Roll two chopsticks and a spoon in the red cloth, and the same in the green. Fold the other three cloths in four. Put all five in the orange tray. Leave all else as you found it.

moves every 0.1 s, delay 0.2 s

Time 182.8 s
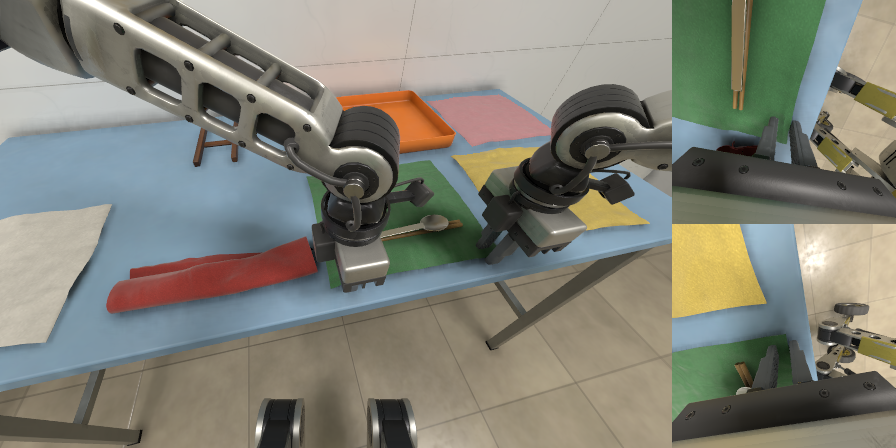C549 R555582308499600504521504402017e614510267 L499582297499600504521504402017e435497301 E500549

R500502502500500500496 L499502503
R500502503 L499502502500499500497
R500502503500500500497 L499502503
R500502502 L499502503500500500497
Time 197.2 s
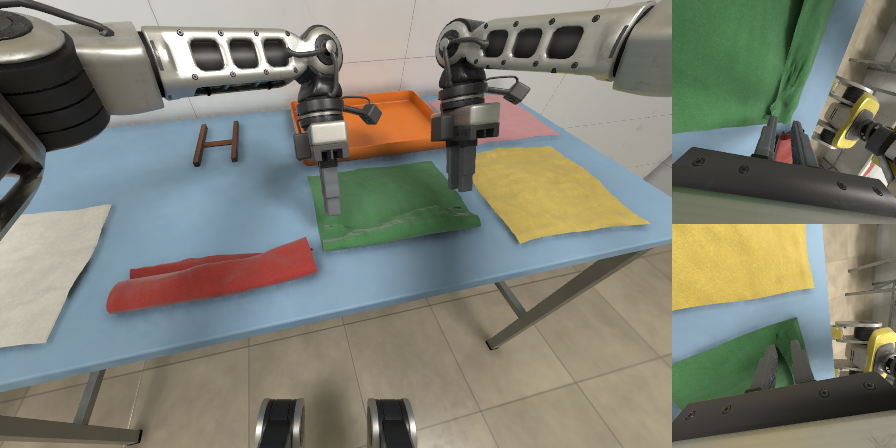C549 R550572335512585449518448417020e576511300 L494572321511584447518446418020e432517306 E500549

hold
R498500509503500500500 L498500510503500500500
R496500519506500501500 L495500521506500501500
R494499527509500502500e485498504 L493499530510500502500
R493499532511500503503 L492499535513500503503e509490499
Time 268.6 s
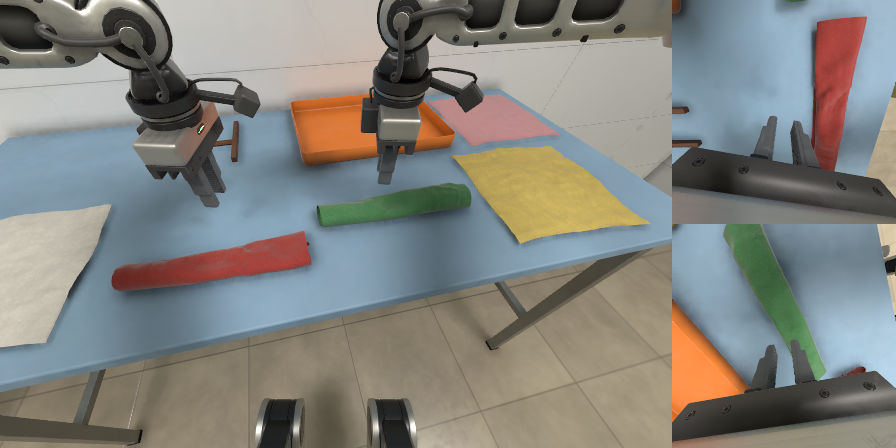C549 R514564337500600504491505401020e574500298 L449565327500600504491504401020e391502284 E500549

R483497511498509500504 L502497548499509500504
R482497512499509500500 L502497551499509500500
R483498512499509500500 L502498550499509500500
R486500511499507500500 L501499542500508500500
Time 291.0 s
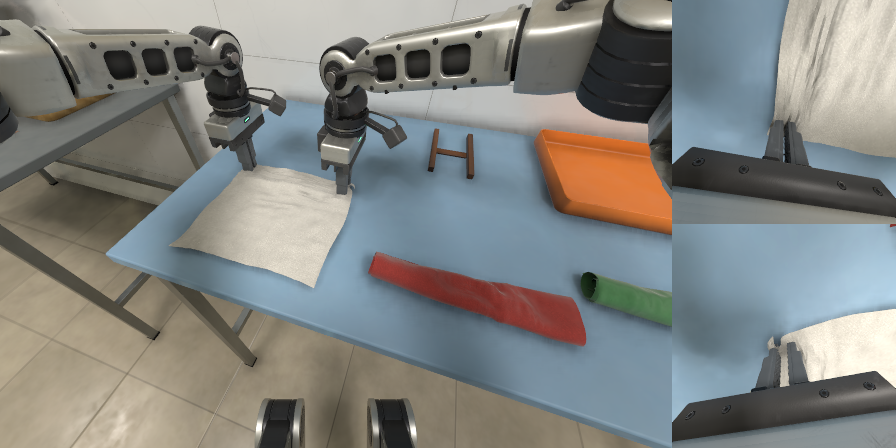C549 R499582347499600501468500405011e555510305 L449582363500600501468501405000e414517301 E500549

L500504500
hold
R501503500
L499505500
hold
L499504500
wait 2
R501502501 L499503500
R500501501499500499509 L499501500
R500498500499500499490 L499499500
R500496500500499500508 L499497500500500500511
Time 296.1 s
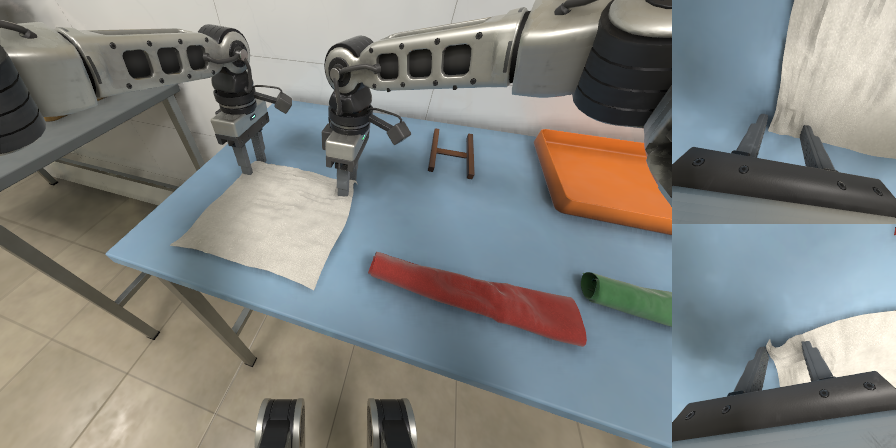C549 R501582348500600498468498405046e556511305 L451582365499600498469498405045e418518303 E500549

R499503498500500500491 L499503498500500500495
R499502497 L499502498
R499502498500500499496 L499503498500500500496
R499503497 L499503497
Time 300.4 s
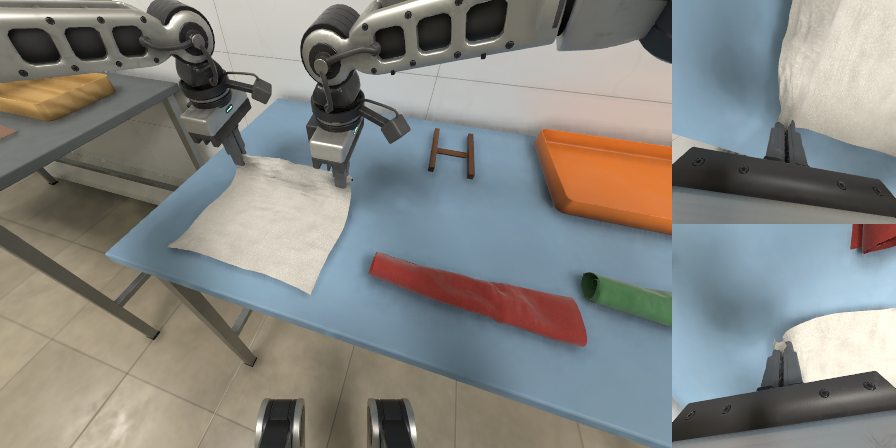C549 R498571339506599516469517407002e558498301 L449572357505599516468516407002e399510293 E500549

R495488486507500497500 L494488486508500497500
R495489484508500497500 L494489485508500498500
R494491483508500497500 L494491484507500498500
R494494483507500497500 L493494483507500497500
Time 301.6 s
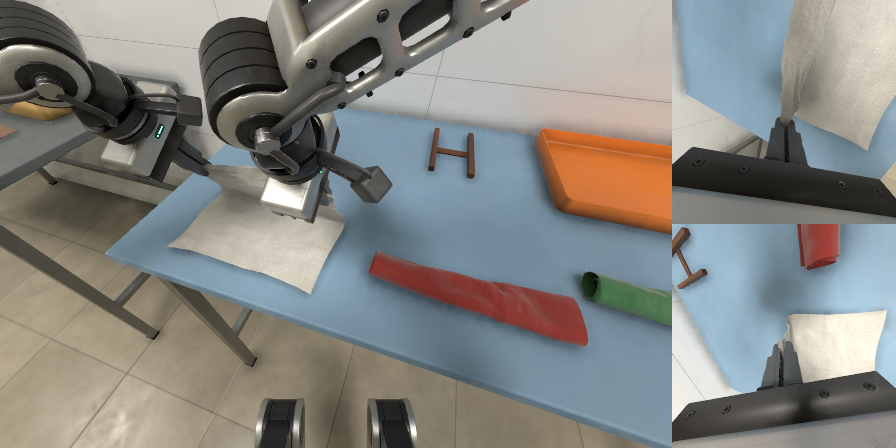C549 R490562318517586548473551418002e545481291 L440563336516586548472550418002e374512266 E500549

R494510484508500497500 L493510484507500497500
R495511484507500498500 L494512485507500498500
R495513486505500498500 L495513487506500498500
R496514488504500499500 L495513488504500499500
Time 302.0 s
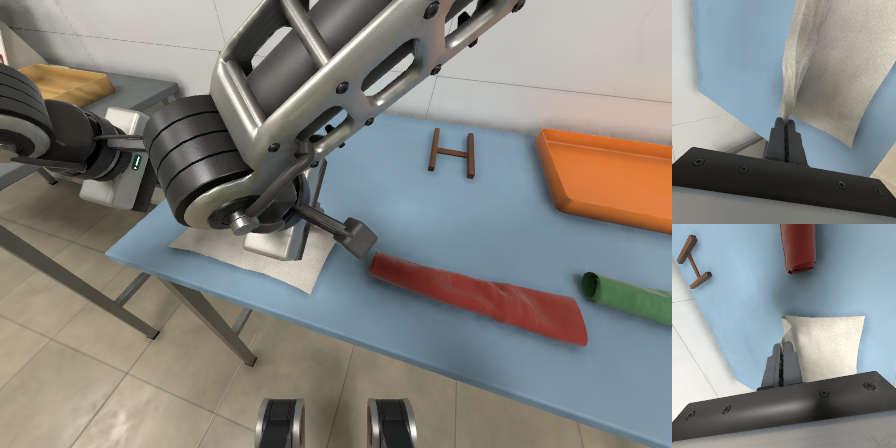C549 R487565310520578559475562426002e532479287 L437566328520579558475561425002e368520252 E500549

R496516489503500499500e484512503 L495515489502500499500
R497517489e488519510 L496517490502500500500
R497517491e492523513 L496518491
R497517492501500500500e493523512 L497517492
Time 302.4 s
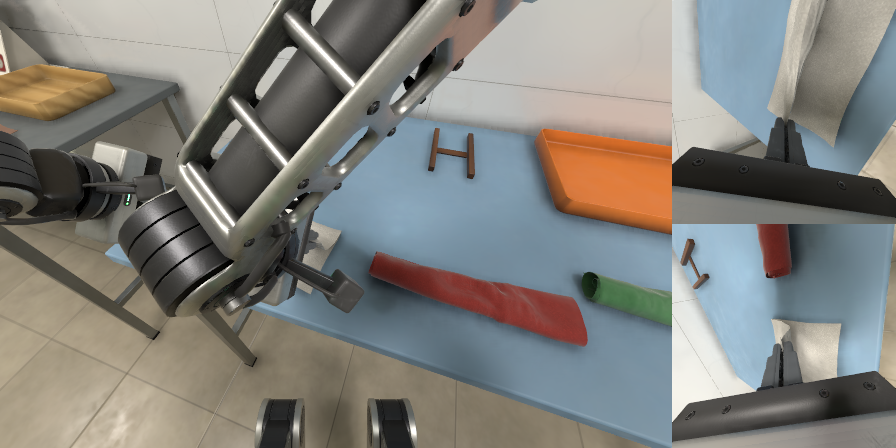C549 R486571305521575563477567429002e525484288 L435572323521575562476566429002e366524245 E500549

R498514494e495520510 L498514495
R499510496e497514507 L498509497
Re499507504 L499505499
hold
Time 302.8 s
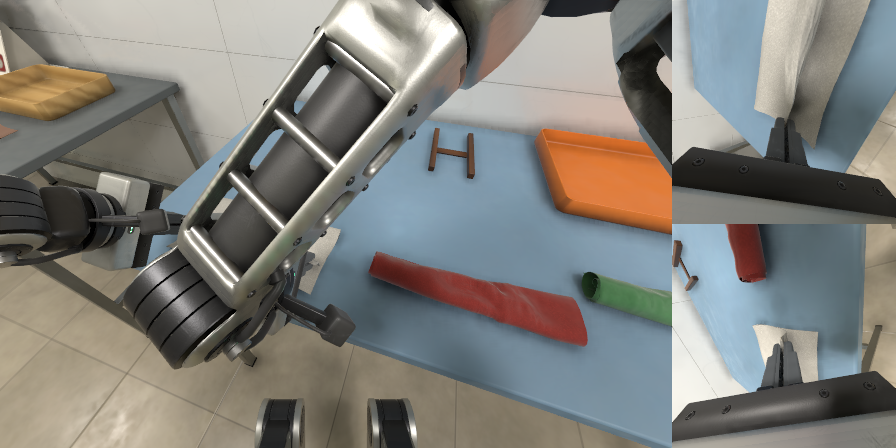C549 R485578302522574564477567430002e523491292 L434578320521575563476566429002e366525243 E500549

hold
hold
R500500501500500500510e502503502 L499499500501500499510
R500499501500500500508e504505504 L500499501501500499508
R501499501e504504503 L500499502
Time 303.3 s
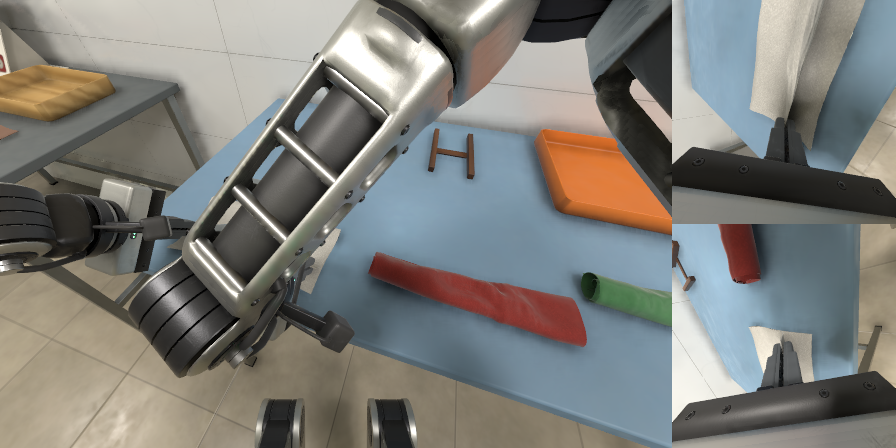C549 R484579302522574564477567430002e523494293 L434579320521575563476566429002e366526242 E500549

R501498502500500500506 L501498502500500500506
L501498502
R500498502500500500513 L501498502500500501507
R501498502 L500498502
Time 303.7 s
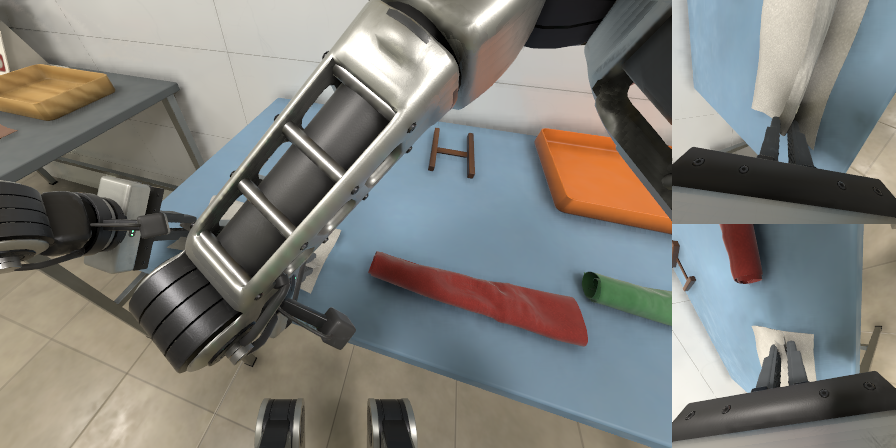C549 R485578302522574564476567430016e524494294 L434578321522574564476567430016e366525243 E500549

R501498502500500500503 L501498502500500500503
R500499502
R500499501
L500500500
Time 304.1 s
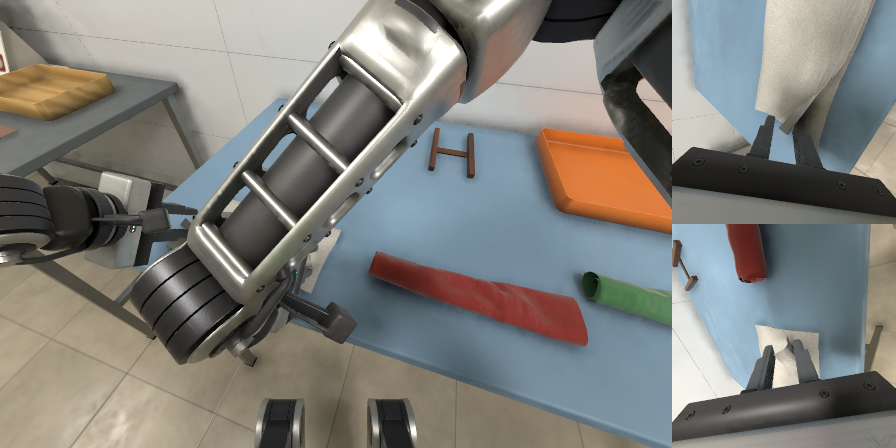C549 R485577303522574564476567430026e525494294 L434577322521574564476567430026e366525244 E500549

R500500500
hold
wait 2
R500500498497500501500 L499500498497500501500
R499501496494500502500 L499501496494500502500
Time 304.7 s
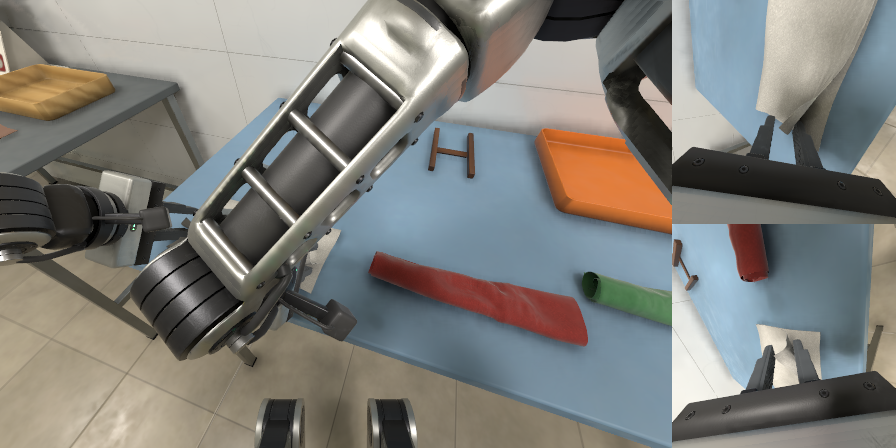C549 R485577303522574564476567430026e525494294 L434577322521574564476567430026e366525244 E500549

R498502495492500502500 L499501495492500503500
R497502494490500503500 L498502493490500503500
R498502493489500504500 L497502492488500504500
R498502492488500504500 L497502492488500504500
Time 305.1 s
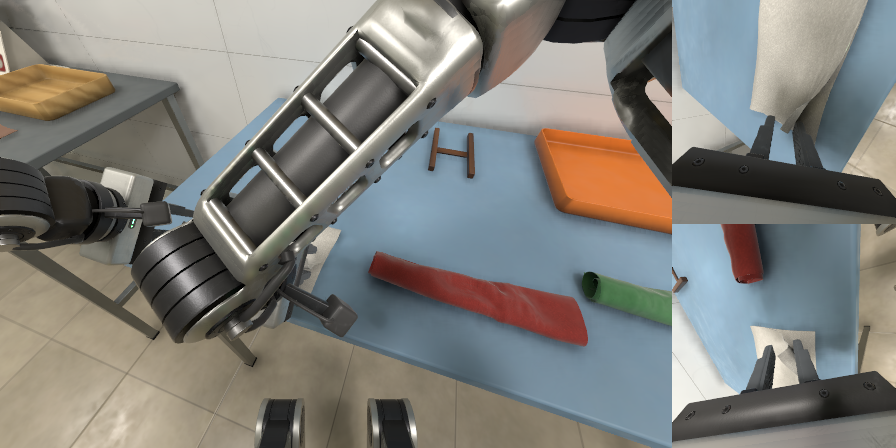C549 R484578302520580557475560424026e528494295 L434578320519580556474559424026e366524245 E500549

R497502492488500504500 L498502493488500504500
R497502492487500504500 L497502493488500504500
R498502492487500504500 L498502492488500504500
R498502493488500504500 L497502492488500504500e505490513
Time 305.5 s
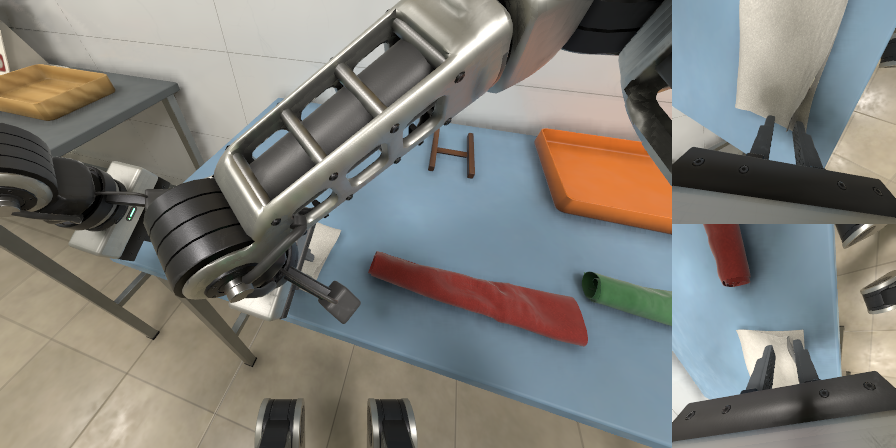C549 R483578298514591539471541414026e536497299 L433579316513591539471541414026e368521252 E500549

R497502492489500504500 L497502492488500504500
R497502491490500504500 L497502491489500504500
R497502490491500503500 L497501490491500503500
R496501489492500503500 L496501489493500503500
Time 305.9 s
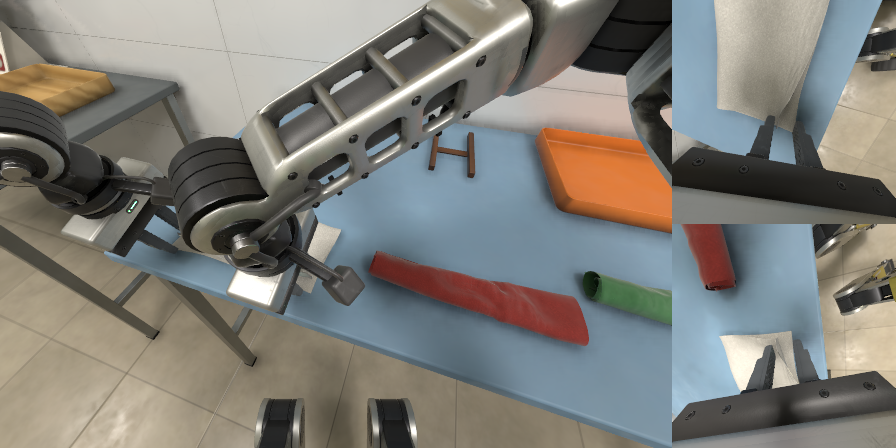C549 R482579295509596525470526408026e541500301 L431579313508597524469526409026e369518256 E500549

R496501489492500502500 L496501489493500502500
R496501489493500502500 L497501489492500502500
R497500490493500502500 L497500491492500503500
R498498492493500503500 L497498492493500503500
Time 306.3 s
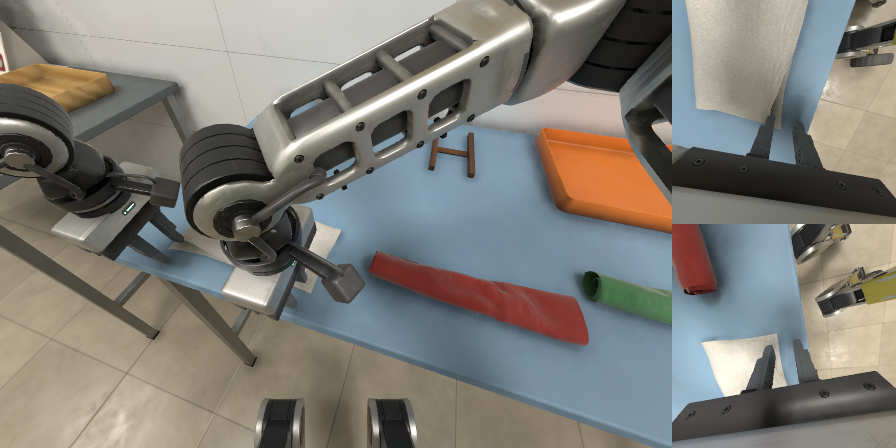C549 R481579290505599513469514406026e544503302 L430580308505599513468514406026e370517258 E500549

R498490494494500502500 L498491493494500502500
R498483495495500502500 L498483494495500501500
R498482496496500501500 L499482496496500501500
R499486498497500501500 L499486498497500501500
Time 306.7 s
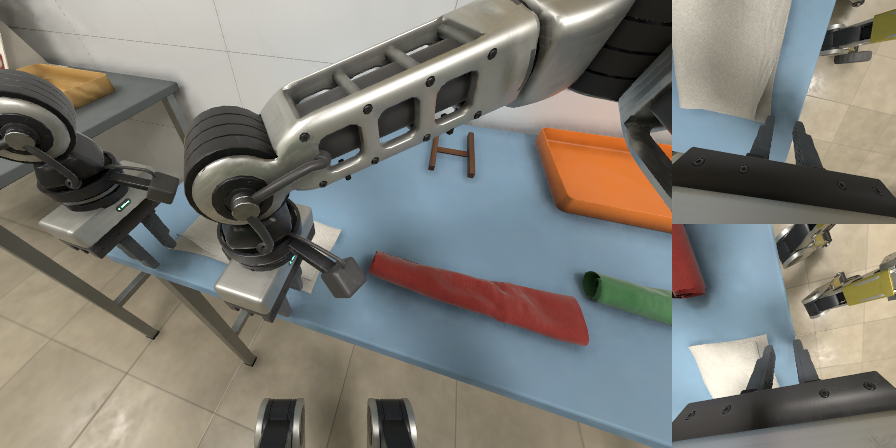C549 R479575287501600503469503405026e547505303 L429576305501600502468503405026e371515259 E500549

R500493499 L500493499
hold
L500500500
R500500500
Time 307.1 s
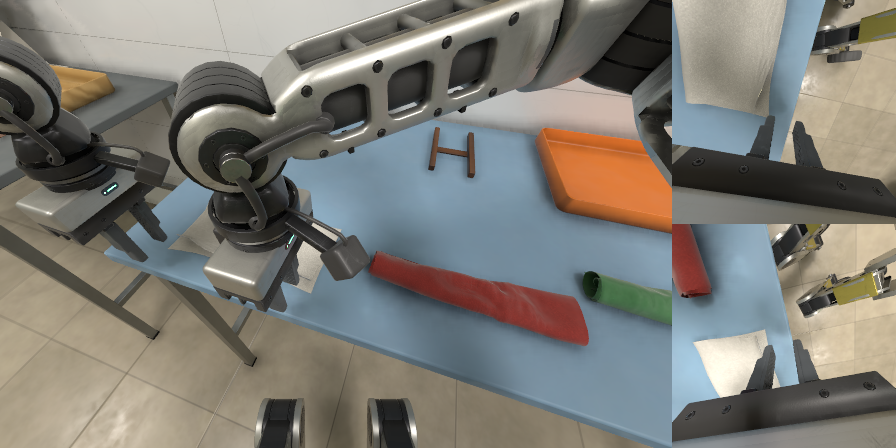C549 R479572286500600500469500405026e548504303 L429572304500600500468500405026e371514260 E500549

hold
R502497501 L499498503500503500500
R505494502 L497495506500507500500
R509491502 L497493509500512500500
R512489503 L497492510500515500500
R513489504 L497493510500516500500
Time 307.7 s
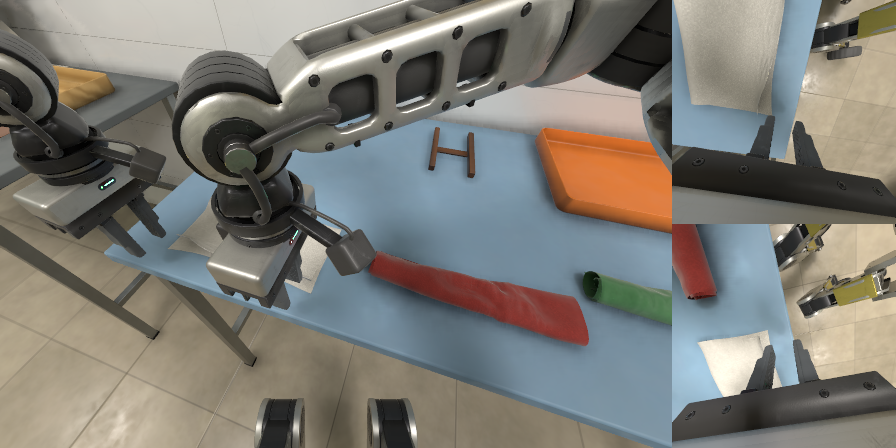C549 R481570286500600500469500405026e549503303 L428571306500600500461500408026e372513260 E500549

R514489504 L497493510500516500500
R516489504 L498493510500516500500e503494505
R517490505 L499494510500516500500
R517491505 L499495510500516500500
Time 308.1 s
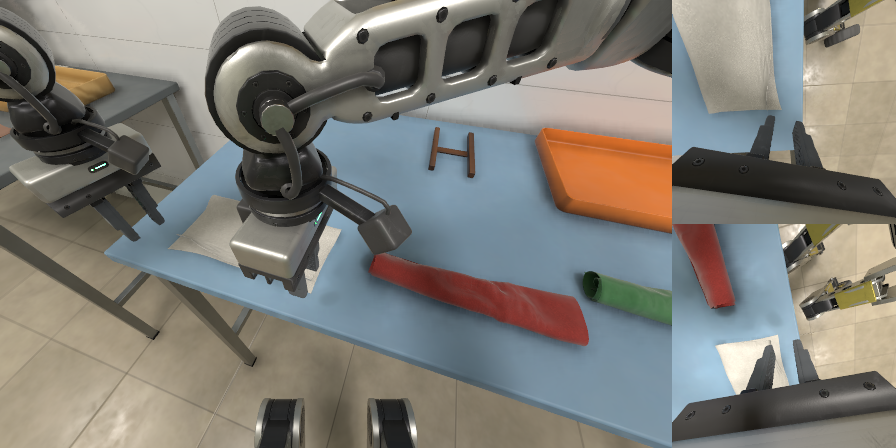C549 R488565288500600500469500405026e558501302 L427567311500600500438500421026e373512262 E500549

R517492505 L499496510500516500500
R518493505 L499496509501516500500
R519494505 L500497508501516500500
R520495505 L500498508500516500500
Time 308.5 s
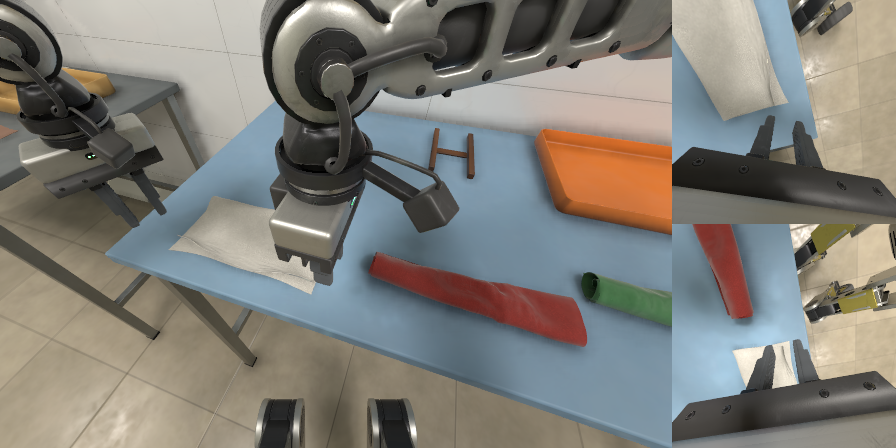C549 R495562290500600500469500405026e566500300 L426566315500600500421500439026e374511265 E500549

R521495506500500500503 L500499508500516501504
R521496506 L500500508500516501500
R522497506500500499506 L501500507500516500503
R524498506e523500490 L503501507500516500500
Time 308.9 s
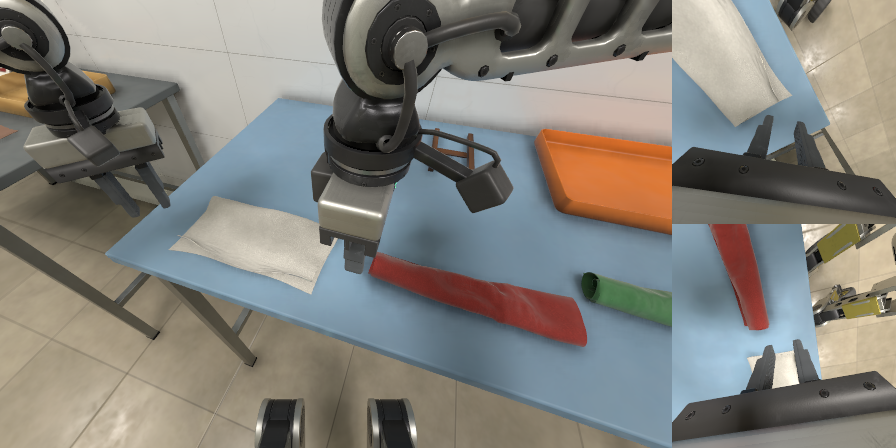C549 R504560293500600500469500405029e576501297 L426565318499600500409500459030e375511267 E500549

R525498506500500500503e525500488 L504502507500516500504e505496506
R526497506 L505502506500516500500
R527498507500500500503 L506502506500516500503
R528498508 L507503506500516500500
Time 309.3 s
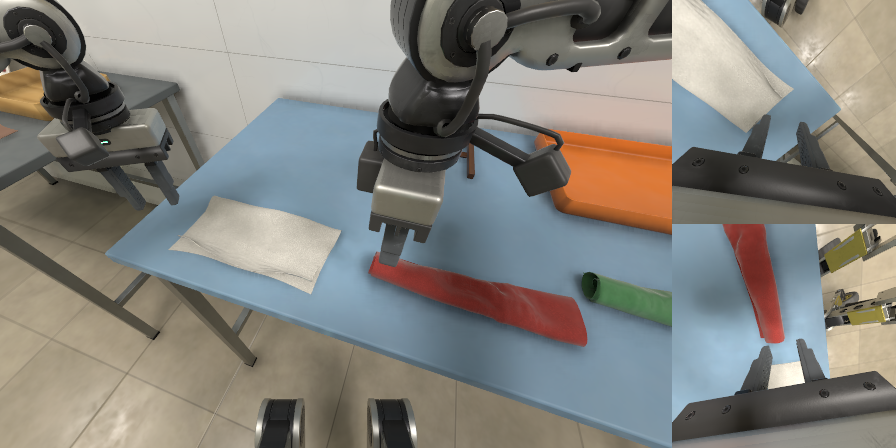C549 R513559295500600500469500405035e584501294 L427566321500600500402500480037e377511269 E500549

R530498508500500499503 L507504506500516500504
R531498507 L508504506500516500500
R531499508500500500503 L509504506500516500504
R532499508 L510506505500516500500
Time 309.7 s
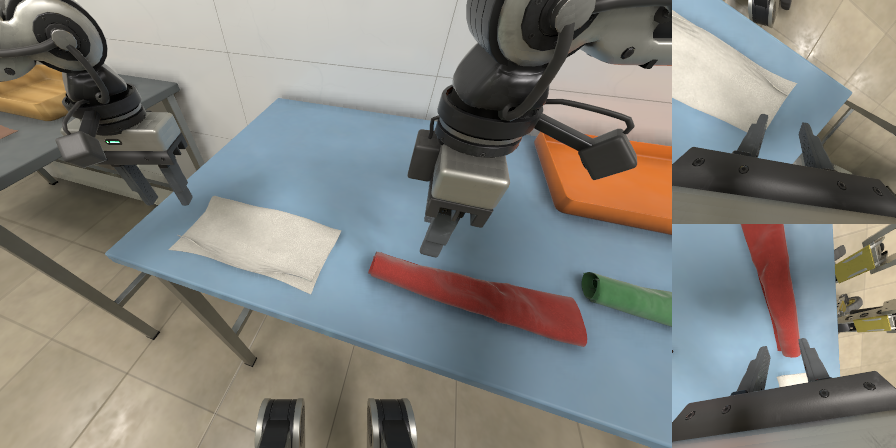C549 R525558298500600500469501405041e595504287 L430567323500600500400500504044e379510272 E500549

R532499508 L509506504500515500500
R526500507 L508505503500512499500
R518500505 L506504502500509499500
R509500502
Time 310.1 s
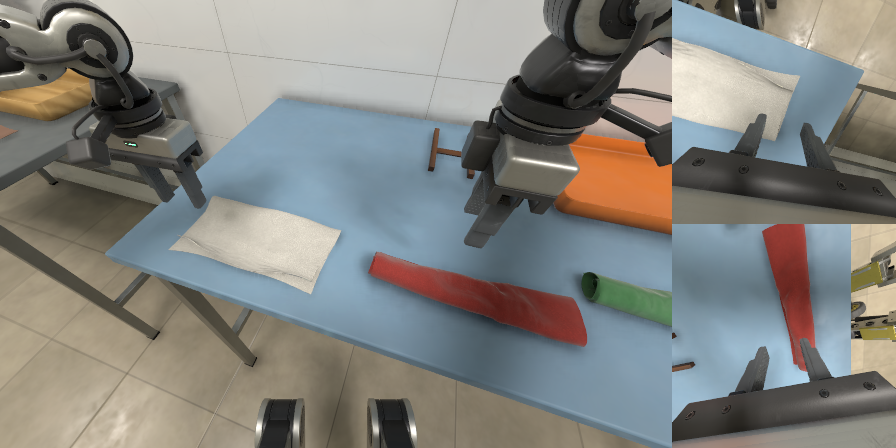C549 R539557302500600500469500405044e606508278 L434569325499600500404500526048e381511276 E500549

R503500501500500499503
hold
hold
L500500500
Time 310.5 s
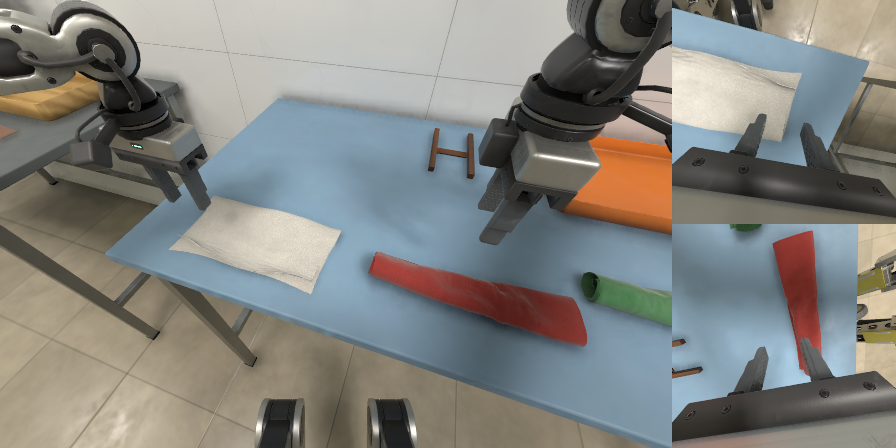C549 R543557303501600500469501405047e609510275 L436570326500600500405500532048e382511277 E500549

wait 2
L501506500
L503512498
L504516497500500499500e500503501
L505518497500500498500e500503501
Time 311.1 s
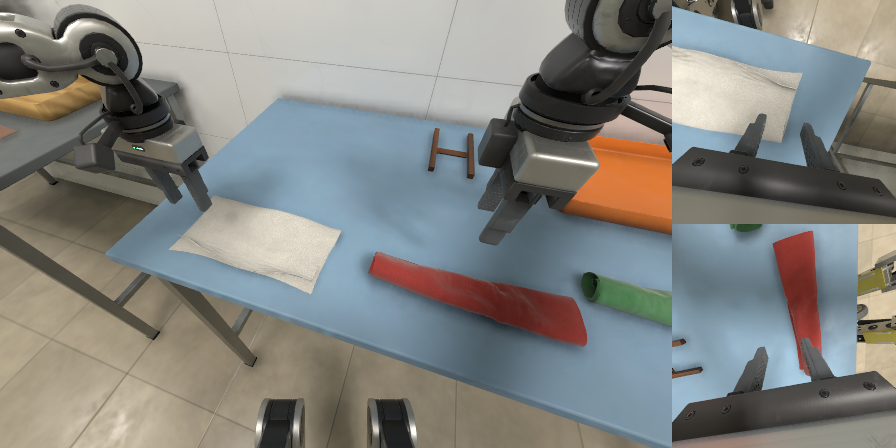C549 R542557303501600500469501405047e609509276 L436572326500600500405500532048e382512277 E500549

L504516498500500498500
L502514499499500498500
L500511500
L499509500
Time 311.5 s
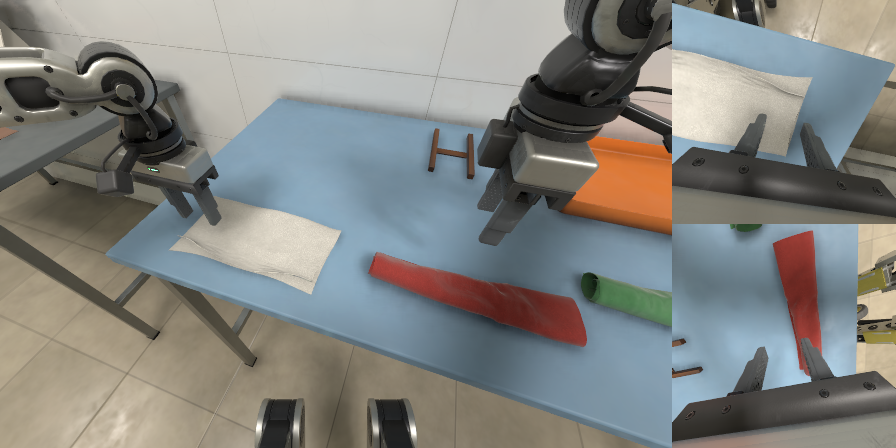C549 R542558303501600500469501405047e609510276 L438579324503600500405503532048e382514278 E500549

L500505500
L500503500
hold
hold
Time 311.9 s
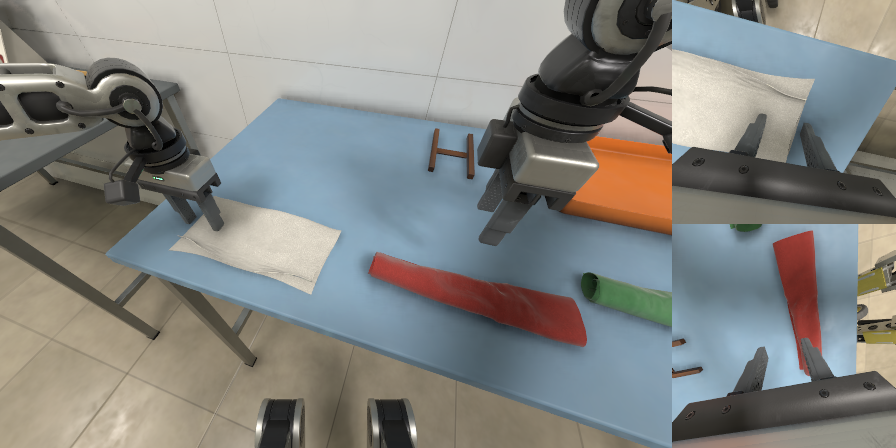C549 R542558303501600500469501405047e609510276 L437582325503600499405503532048e382515278 E500549

hold
L500501500
L500502500500500500503
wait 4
L499503500
hold
hold
L500503500500500500496
hold
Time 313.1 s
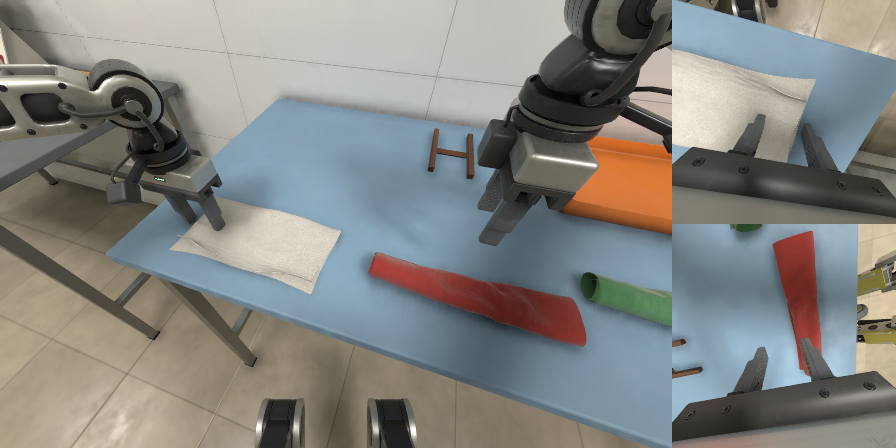C549 R542558303501600500469501405047e609510276 L438582325503600499405503532050e382515278 E500549

L502502500500500500492
L503502499
L503502499500500499496
L502502499
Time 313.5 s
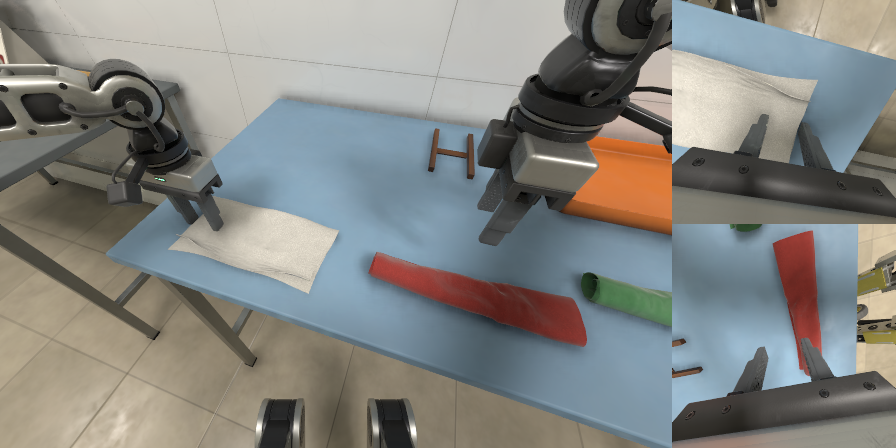C549 R542558303501600500469501405047e609510276 L438582325503600500405503532042e382515279 E500549

L502503499499500500496
L503503499
L503503499500500500496
R500500500 L502503498
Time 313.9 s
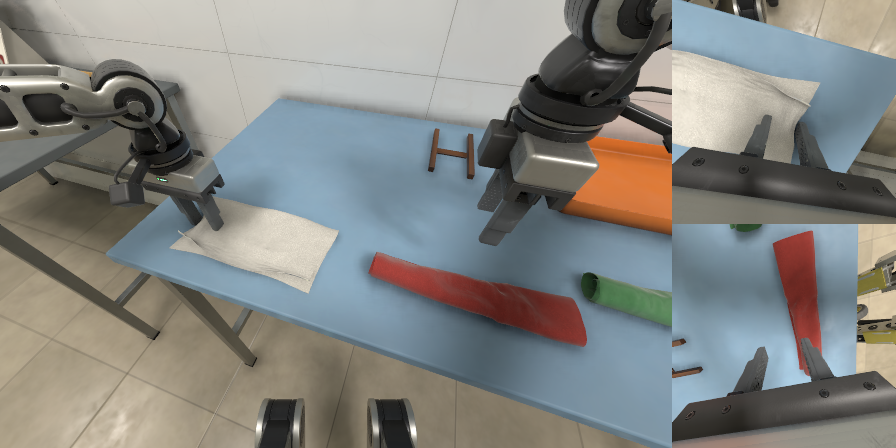C549 R542558303501600500469501405047e609510276 L439582324503600499405503532034e383515279 E500549

L502503499500500500496
L502503499
L502503499500500500496
L502503499
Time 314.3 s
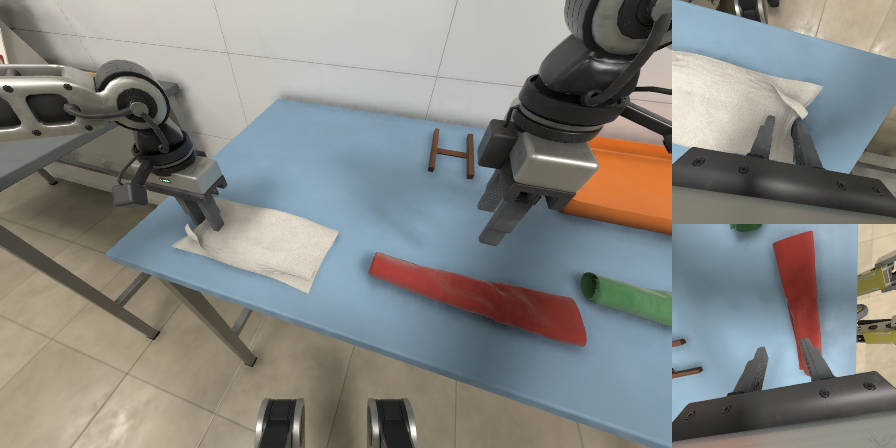C549 R542558303501600500469501405047e609510276 L440582324503600499405503532025e383515280 E500549

L502503499
hold
hold
hold
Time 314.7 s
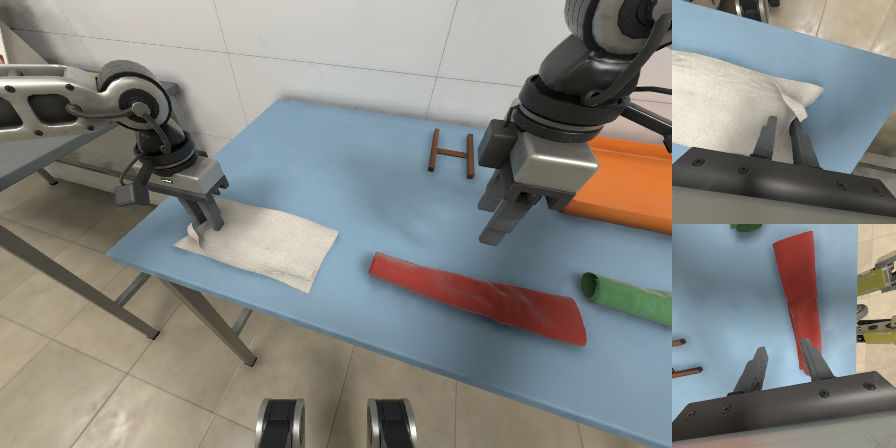C549 R542558303501600500469501405047e609510276 L441582324503600500405503532021e383515280 E500549

L501503499499500500495
L502503499
L502503499500500500496
L502503499
L502503499500500500496
